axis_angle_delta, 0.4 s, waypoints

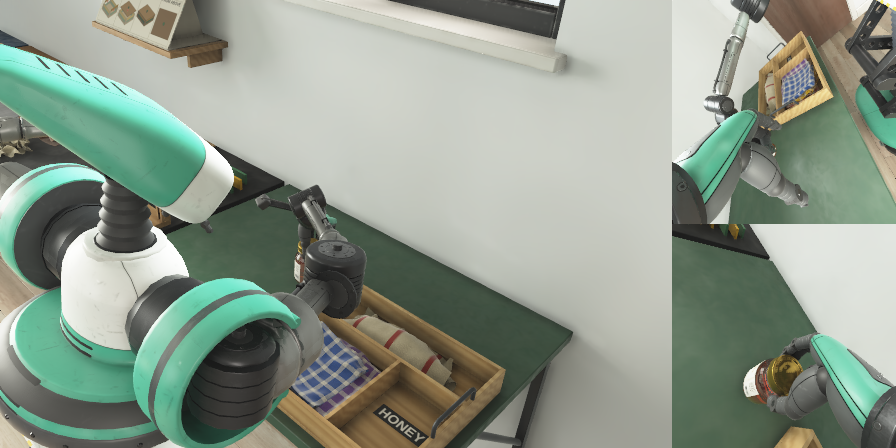R 590 216 80, 0 0 -100, 84 55 0, 54, tips 15 13 124, 23 82 125, 6 81 125, -10 43 56, -22 42 51. L 332 319 222, 13 4 -99, -26 96 0, 71, tips 15 12 123, 15 -104 124, 6 -44 74, -10 -40 66, -21 -39 60. Base. Camera -246 -644 888, 62 58 -52, 70 -71 5

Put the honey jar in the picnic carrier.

right position: -0.1 0.0 1.9; rotation: 0.86 -0.47 0.18 0.1; gripper: 3.3; thumb: 0.2 3.8 -1.0; index: -0.2 -2.3 -0.4; middle: 0.1 -2.1 -0.5; ring: 0.0 0.0 0.0; little: 0.1 -0.1 0.1
left position: 0.0 0.0 0.0; gripper: 7.1; thumb: 0.0 0.0 0.0; index: 0.0 -0.2 -0.1; middle: 0.0 0.0 0.0; ring: 0.0 0.0 0.0; little: 0.0 0.0 0.0
base: 0.0 0.0 0.0
